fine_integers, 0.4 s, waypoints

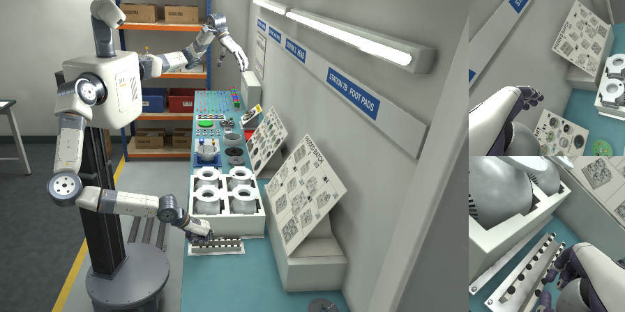R 535 -276 52, 5 3 -100, 87 49 6, 5, tips 17 33 107, 18 61 108, 6 43 74, -10 40 66, -22 39 60. L 470 343 572, 0 0 -100, -93 38 0, 96, tips 15 21 118, 21 -114 119, 4 -115 121, -13 -115 117, -28 -113 96. Base. Camera 858 -1173 929, -20 86 -47, 97 24 4
53542,-27636,5156,15695,26869,808,470,1705,3259,10661,1810,6148,10842,635,4309,7381,-991,4041,6603,-2154,3892,5961,47035,34291,57200,17535,-26023,37,9600,1504,2080,11792,2116,-11446,11873,419,-11512,12074,-1266,-11531,11659,-2803,-11276,9620,0,0,0

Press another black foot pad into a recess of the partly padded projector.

53530,-27528,3009,15699,26862,804,490,1714,3255,10657,1811,6103,10797,631,4309,7391,-994,4046,6603,-2132,3889,5970,47035,34293,57194,17535,-26020,36,9600,1508,2089,11790,2132,-11518,11810,425,-11597,11994,-1261,-11459,11701,-2803,-11284,9635,4,-8,1
